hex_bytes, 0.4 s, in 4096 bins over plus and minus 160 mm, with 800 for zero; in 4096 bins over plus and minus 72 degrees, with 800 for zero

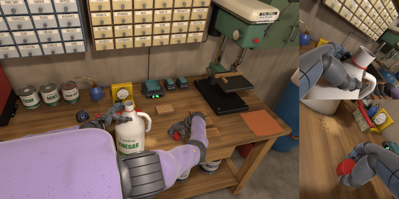R 189 896 744, 5 100 -4, -81 7 58, 37, tips 17 13 106, 26 66 106, 7 66 106. L -77 634 651, 93 26 25, 26 1 -97, 61, tips 17 -3 106, 26 -80 106, 7 -80 106. Camera 918, 2 64 76, 100 -4 0

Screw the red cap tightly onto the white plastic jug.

8037FB7DF7FF7FF7E4B717F27C581280082D81380081980C800800800800800800714800800800800800800800800800
